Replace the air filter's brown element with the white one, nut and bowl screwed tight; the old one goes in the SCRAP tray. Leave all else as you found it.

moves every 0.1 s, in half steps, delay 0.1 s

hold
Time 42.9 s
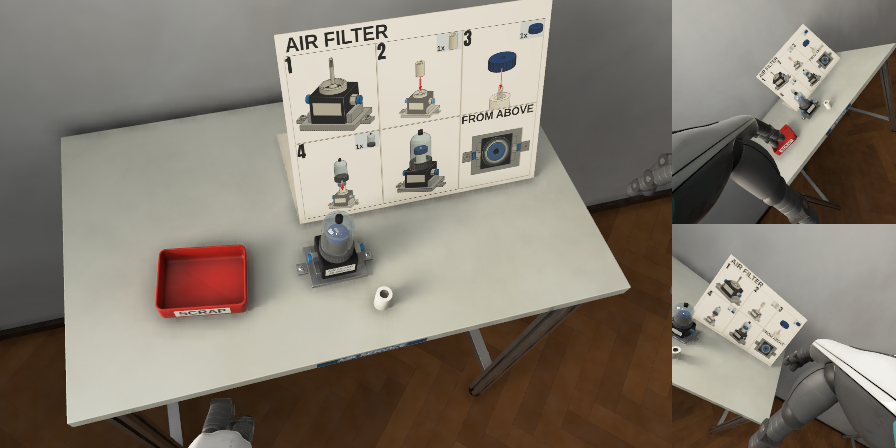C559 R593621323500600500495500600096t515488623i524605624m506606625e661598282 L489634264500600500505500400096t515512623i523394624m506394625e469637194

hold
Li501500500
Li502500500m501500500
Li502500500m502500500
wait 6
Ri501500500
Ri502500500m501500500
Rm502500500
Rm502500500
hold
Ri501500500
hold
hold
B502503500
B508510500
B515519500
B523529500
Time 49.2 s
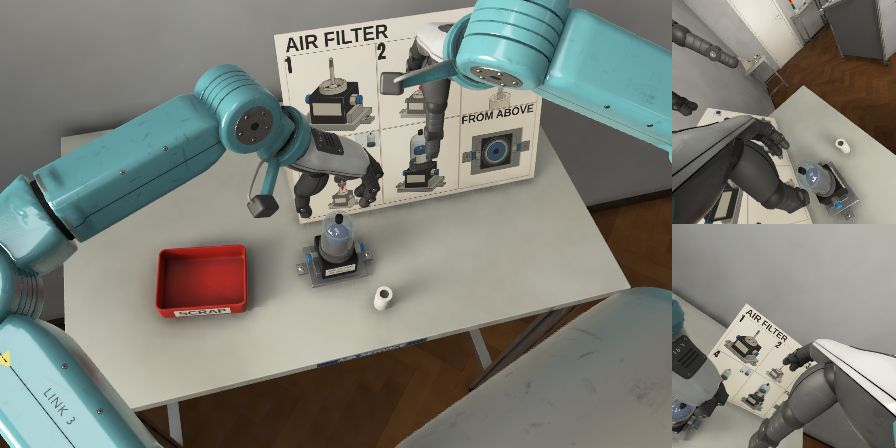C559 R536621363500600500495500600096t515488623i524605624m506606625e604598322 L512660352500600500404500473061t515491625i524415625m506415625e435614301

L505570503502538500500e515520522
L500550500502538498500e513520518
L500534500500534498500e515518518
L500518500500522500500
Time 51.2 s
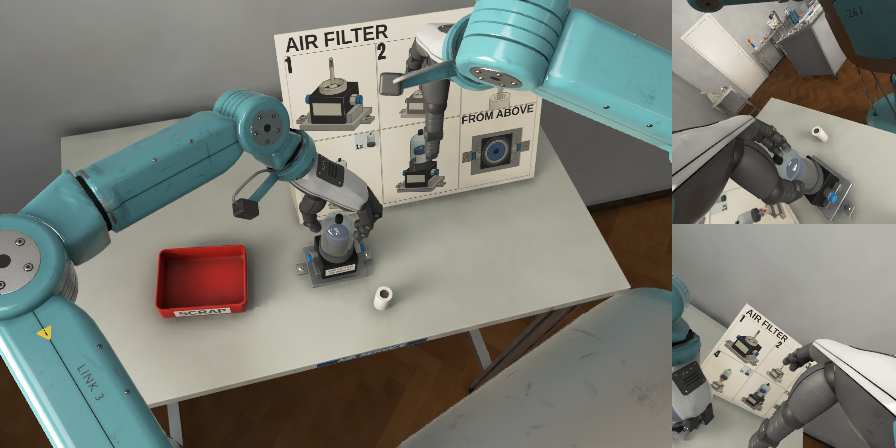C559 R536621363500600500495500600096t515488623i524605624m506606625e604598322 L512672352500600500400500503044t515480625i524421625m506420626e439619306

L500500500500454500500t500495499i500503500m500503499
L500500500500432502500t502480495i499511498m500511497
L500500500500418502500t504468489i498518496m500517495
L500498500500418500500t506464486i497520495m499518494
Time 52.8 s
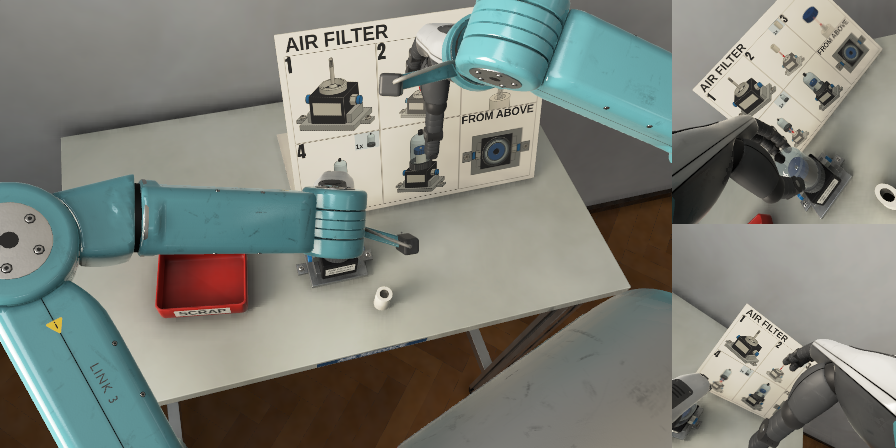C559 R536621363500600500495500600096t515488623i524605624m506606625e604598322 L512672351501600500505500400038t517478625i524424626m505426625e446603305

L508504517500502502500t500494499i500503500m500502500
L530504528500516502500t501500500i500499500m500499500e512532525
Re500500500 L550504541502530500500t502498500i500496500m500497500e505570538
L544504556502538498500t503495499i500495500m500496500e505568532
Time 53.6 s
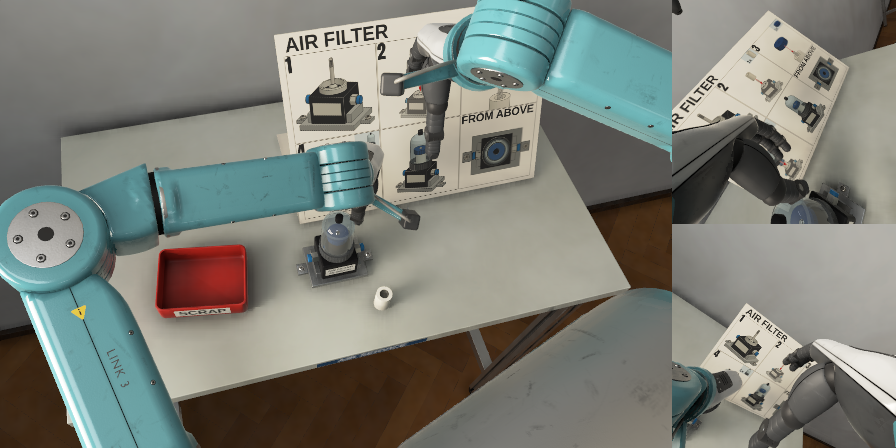C559 R536621363500600500495500600096t515488623i524605624m506606625e604598322 L520672366500600500470500405049t521483624i524418625m505420625e446615310

L451506483500542500500t492508500i500502500m501500501e444510462
L465506454500542498500t492511500e450498459
L489504437500540498500t497512500m500501500e463494465
L519500437498536500500t500509500
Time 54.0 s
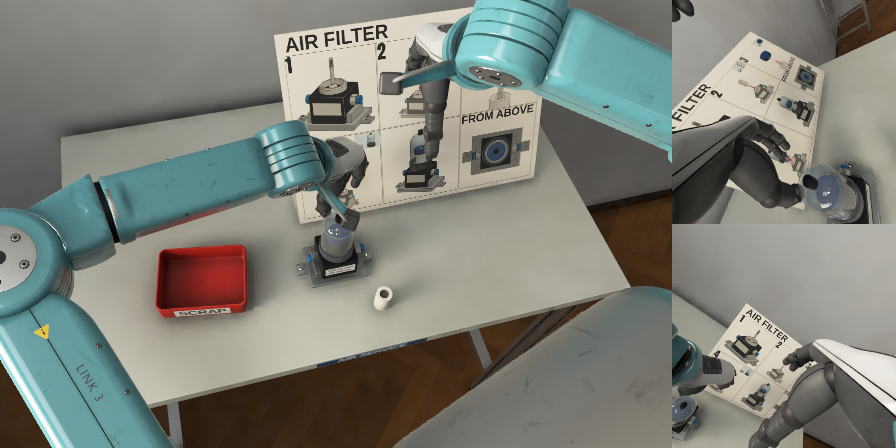C559 R535621363500600500494500600096t515488623i524605624m506606625e604598322 L512672362500600501444501417054t510488624i524418625m506418626e437614302

L541500448498530500500t503505501
L555500476498518500500t505501501
L557500502t506496501
L547498532t506491501
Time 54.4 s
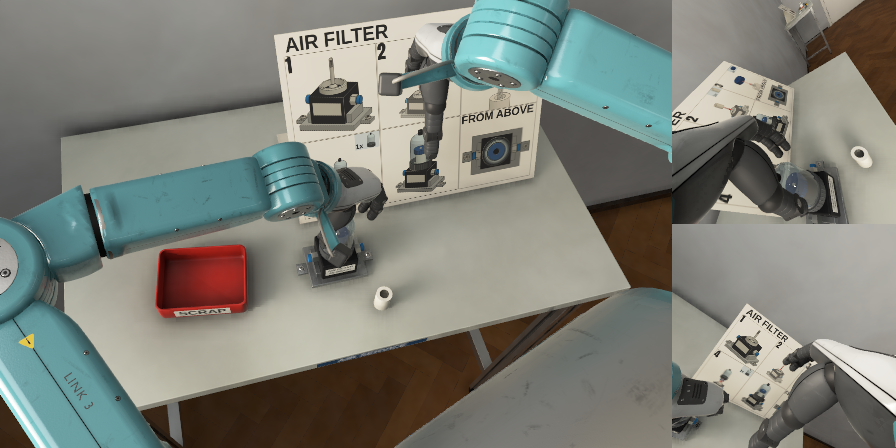C559 R535621363500600500495500600096t515488623i524605624m506606625e604598322 L521672353500600500430500429067t512501624i524418625m506418626e441613305

L528498553t503487501
L499498561t498485500
L471500555502500500500t494487500
L448502534t491493499e474522490
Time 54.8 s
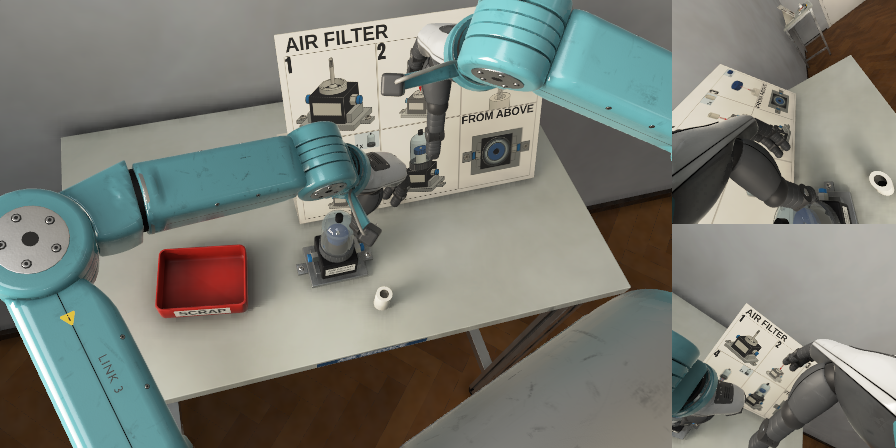C559 R536621363500600500495500600096t515488623i524605624m506606625e604598322 L525671362500600500430500428052t524486624i524418625m506418626e446613309

L437504509t490500500
L443506480t491505500
L462504457t495510500
L490502445t499512501
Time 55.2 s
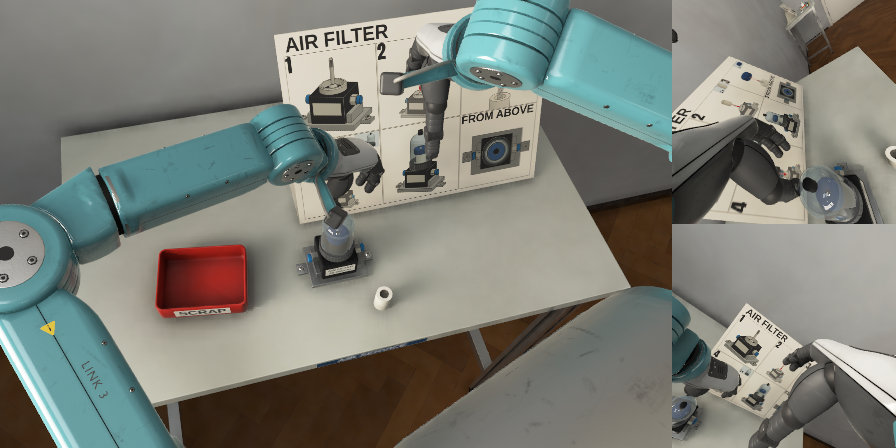C559 R535621363500600500494500600096t515488623i524605624m506606625e604598322 L515671362500600501430500429044t510478623i524418625m506418626e437615303

L516502445500502500500t503511501
L545500459498512500500t508508501
L562500479498522500500t511501501
L562498507500530498500t511495501e538514537
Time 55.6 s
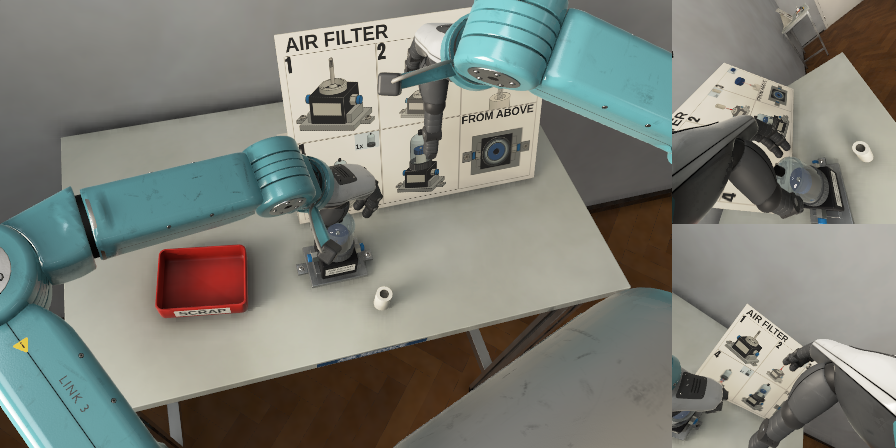C559 R535621363500600500494500600096t515488623i524605624m506606625e604598322 L519672353499600500426500433065t509499624i524418625m506418626e439613304

L551500531500536498500t507489501e540520539
L523500545500540498500t501487500e533516530
L495500547500540500500t496488500e521520521
L467500535500540500500t493493500e503518508
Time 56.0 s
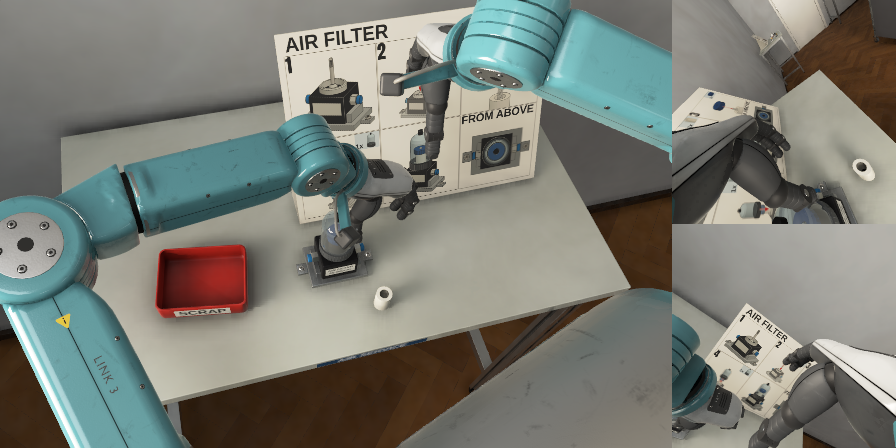C559 R536621363500600500495500600096t515488623i524605624m506606625e604598322 L528671358500600500411500454053t525487624i524418625m506418626e446617310

L448504516500542500500t491500500e487510494
L441506486500542500500t490507500e473508484
L447506457500542500500t494513501e466504477
L471504436500540500500t499515501e470496476
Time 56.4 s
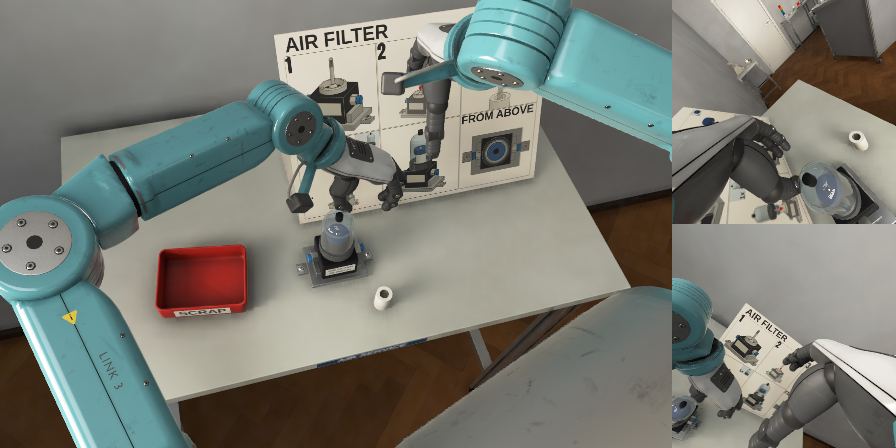C559 R536622363500600500495500600096t515488623i524605624m506606625e604598322 L519671359500600501402500482044t510477623i524418625m506418626e442618308

L490502431498538500500t506512501
L489502467496524501500t509505501
L479500511t509500501
L479500523t505497500
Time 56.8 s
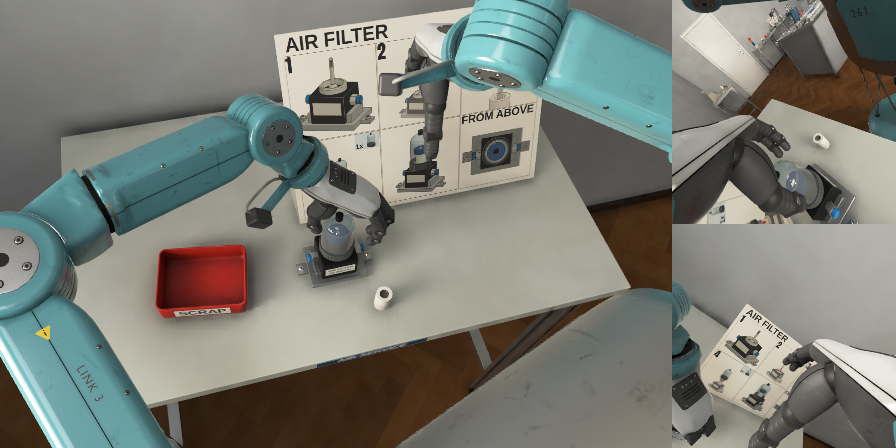C559 R536621363500600500495500600096t515488623i524605624m506606625e604598322 L515671350500600501400500503060t513493624i524418625m506418626e439618306

Lt501496500
L498500502500500500500t500496500
Lt499497500
L500500500
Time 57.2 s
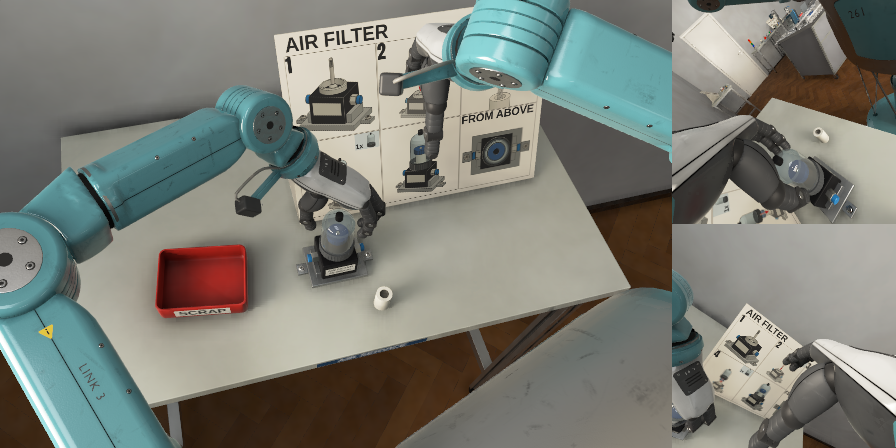C559 R536621363500600500495500600096t515488623i524605624m506606625e604598322 L513671352500600500400500503056t516489624i524418625m506418626e440619306

Lt500495500i500505500m500505500
Lt500495500
Lt500495500i500505500m500505500
Lt500496500i500505500m500505500
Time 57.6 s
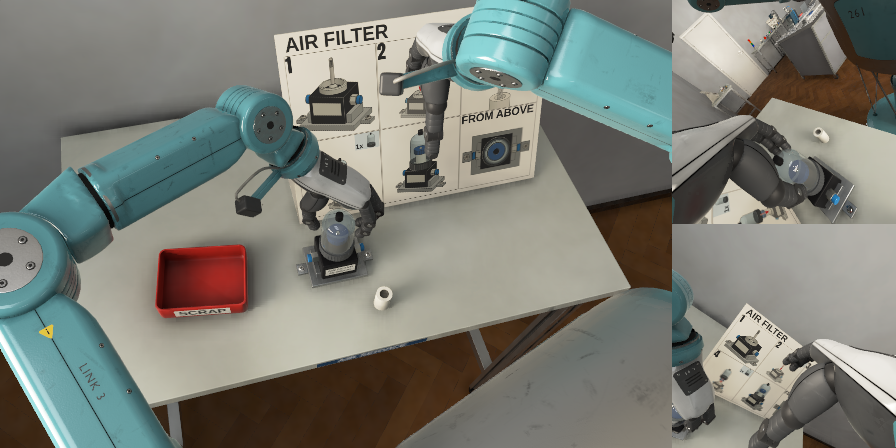C559 R536621363500600500495500600096t515488623i524605624m506606625e604598322 L513671352500600500400500503046t515484624i524423625m506423626e439619306

Lt500496500i500505500m500505500
Lt500496500i499500500m500501500
Lt500497500i499502500m500502499
Lt500488498i499507499m500507498
Lt501480496i499512498m500511497
Lt502478495i499513497m500513496
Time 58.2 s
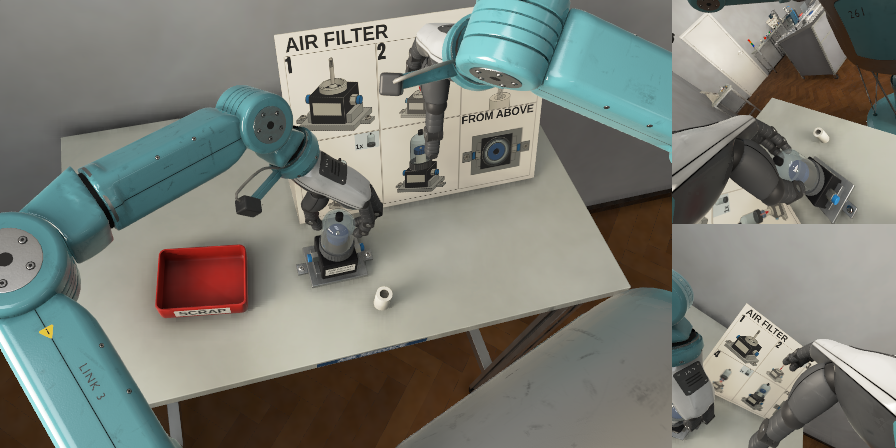C559 R536621363500600500495500600096t515488623i524605624m506606625e604598322 L513671352500600500400500503040t515481624i524425626m506426625e440619306

L500498500500494500500t502477494i499514497m500514496
L500492500500484500500
L500490500500480500500
L500490500
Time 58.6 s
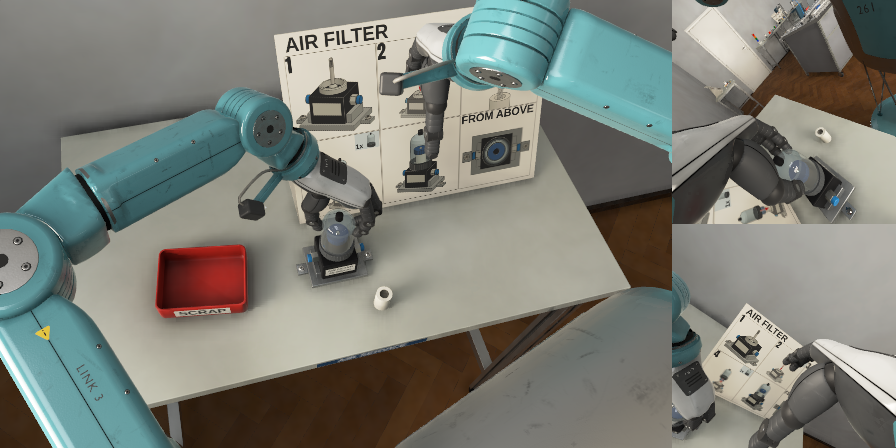C559 R536621363500600500495500600096t515488623i524605624m506606625e604598322 L513671352500600500400500495039t515480624i525426625m506426626e438617305

hold
hold
L498490500502464500500
L498492500502430500500
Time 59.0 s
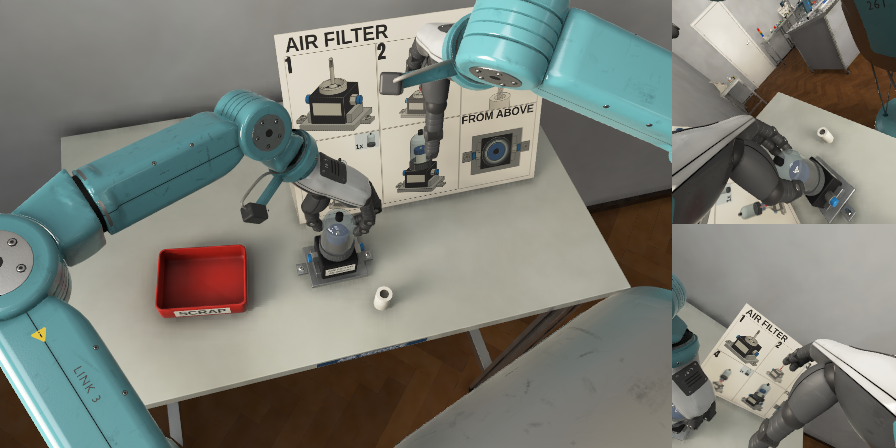C559 R536621363500600500495500600096t515488623i524605624m506606625e604598322 L513671353499600500401499484039t516480624i525426625m507427626e437616303

L498490500502418500500
L500490500500420500500
L500490500500424500500e523424475
L500490500502426500500e526440484
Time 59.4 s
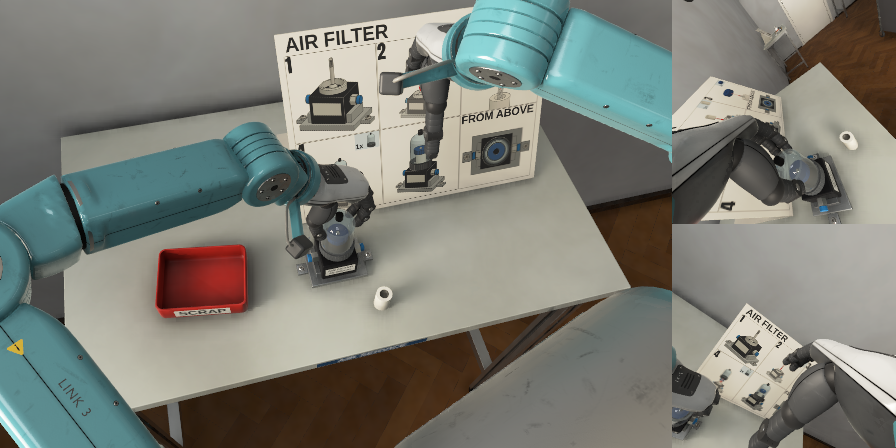C559 R536621363500600500495500600096t515488623i524605624m506606625e604598322 L513671352499600500425499433039t516480624i525426625m507427626e438602297

L500492500502424500500e520472499
L500492500500420500500e512504516
L500492500500416498500e516522530
L500492502502414500500e530522540
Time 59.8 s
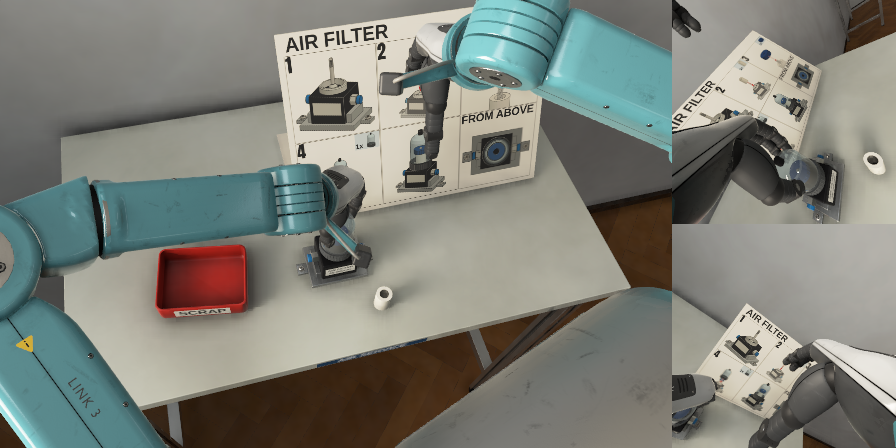C559 R536621363500600500495500600096t515488623i524605624m506606625e604598322 L513670352500600500473500404039t516481624i525426625m507427626e442601300

L500492500502428500500e537510535
L500502498500460500500e525502521
L500504498
hold
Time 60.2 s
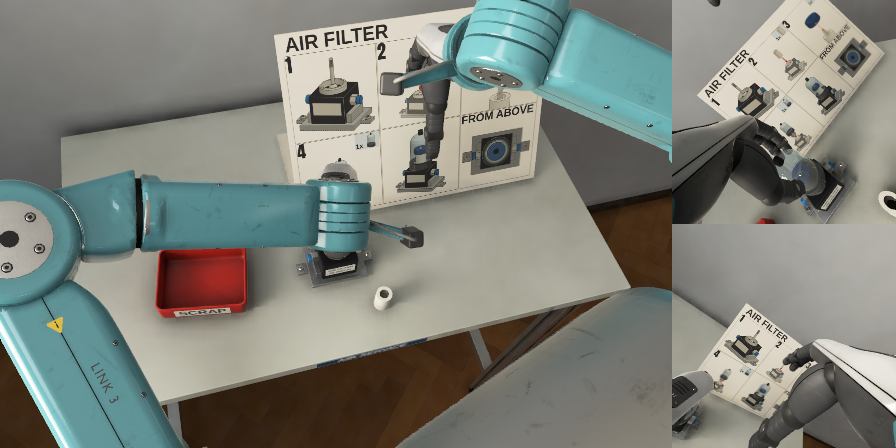C559 R536621363500600500495500600096t515488623i524605624m506606625e604598322 L513669353500600501506501400039t516481624i525426625m507427626e447602305

hold
hold
hold
L500484500500512500500
L500466500500524500500
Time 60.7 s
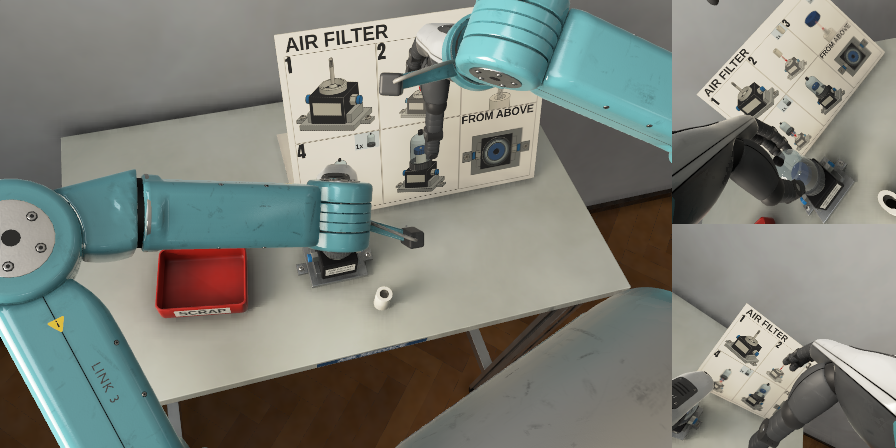C559 R536621363500600500495500600096t515488623i524605624m506606625e604598322 L513668352500600500502500400039t516481624i525427625m507427626e446602304

L498446500500530500500
L490436503498530500500
L466444517500528500500e457508466
L438462531500528500500e445530465
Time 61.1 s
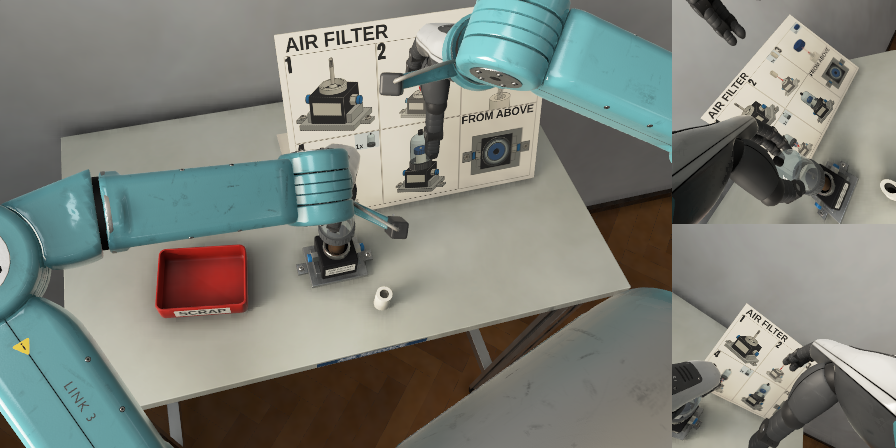C559 R536621363500600500495500600096t515488623i524605624m506606625e604598322 L510657354500600501481501402039t516481624i525427625m507427626e440600297

L413482543500530500500
L402494548500530500500t503476494m499512496
L398506549500530500500
L402516548500530500500
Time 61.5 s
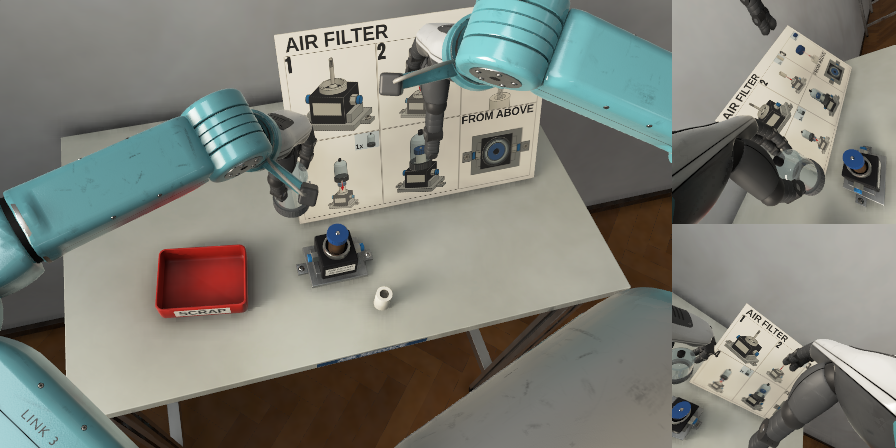C559 R536621363500600500495500600096t515488623i524605624m506606625e604598322 L491655363500600500461500408039t516481624i525426625m506427625e429609290

L419544540500530500500
L441574529500528502500
L468596515500528502500
L489602506502530500500e500526512
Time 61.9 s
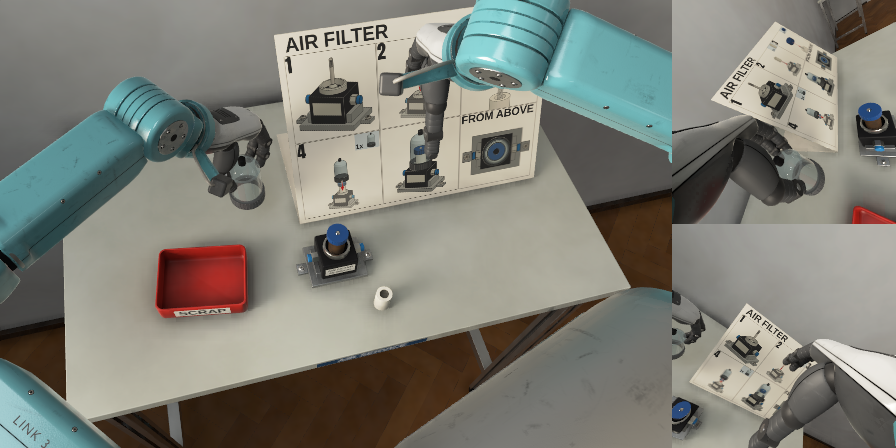C559 R536621363500600500495500600096t515488623i524605624m506606625e604598322 L478669369500600500443500418039t517481624i524426625m506427625e425618290

L498590500502530500500e506510513
L500568500502530502500e510504517
L500546500500528502500e510506517
L500528500500526500500t501476494e508508513
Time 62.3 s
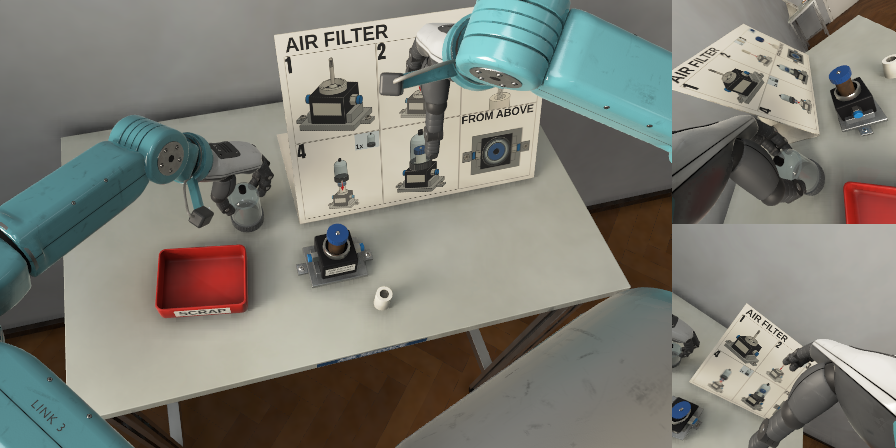C559 R536621363500600500495500600096t515488623i524605624m506606625e604598322 L477684370500600500427500432039t517481624i524426625m506427625e427620293

L500512500500518500500e505506509
hold
hold
hold
